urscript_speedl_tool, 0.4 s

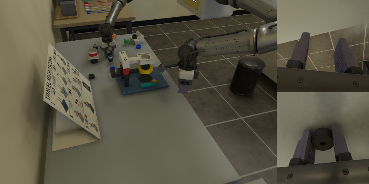R -202 678 1216, 0 100 0, -90 0 -43, 31. L 187 536 683, 0 100 0, 19 0 98, 44. Base. Camera 694, 0 64 77, 100 1 0

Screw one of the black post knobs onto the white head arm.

speedl(in_tool([0.043, 0.003, -0.105, 0.00, 0.00, -0.37]), a=5) # right
rq_move(178) # right
speedl(in_tool([0.000, 0.000, 0.000, 0.00, 0.00, 0.00]), a=5) # left
rq_move(137) # left
set_base([0.000, 0.000, 0.000])
